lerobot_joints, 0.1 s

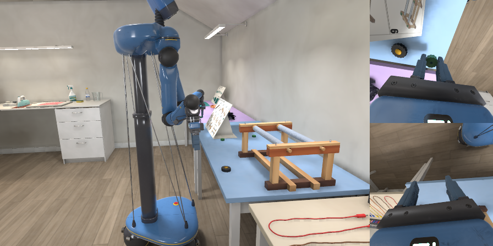R joints 67 -9 131 -1 -112 -68, 198 -498 987, 6 -17 -98, -2 99 -17, 68. L joints 54 17 87 -2 -102 38, 350 593 911, -1 4 -100, -100 -4 0, 28. Torso joints 770. Base. Camera 92 -1612 1371, 5 97 -23, 100 -6 -3
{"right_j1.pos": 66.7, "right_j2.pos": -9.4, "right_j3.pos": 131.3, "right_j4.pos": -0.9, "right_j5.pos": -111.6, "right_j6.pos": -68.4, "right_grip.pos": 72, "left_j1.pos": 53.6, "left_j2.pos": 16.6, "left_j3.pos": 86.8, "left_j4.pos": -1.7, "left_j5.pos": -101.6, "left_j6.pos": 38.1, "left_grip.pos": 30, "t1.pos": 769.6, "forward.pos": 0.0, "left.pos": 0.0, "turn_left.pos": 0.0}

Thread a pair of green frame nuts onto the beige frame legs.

{"right_j1.pos": 61.0, "right_j2.pos": -9.9, "right_j3.pos": 131.3, "right_j4.pos": -0.7, "right_j5.pos": -112.1, "right_j6.pos": -71.6, "right_grip.pos": 72, "left_j1.pos": 55.6, "left_j2.pos": 13.4, "left_j3.pos": 93.2, "left_j4.pos": -2.9, "left_j5.pos": -103.9, "left_j6.pos": 27.2, "left_grip.pos": 0, "t1.pos": 769.7, "forward.pos": 0.0, "left.pos": 0.0, "turn_left.pos": 0.0}
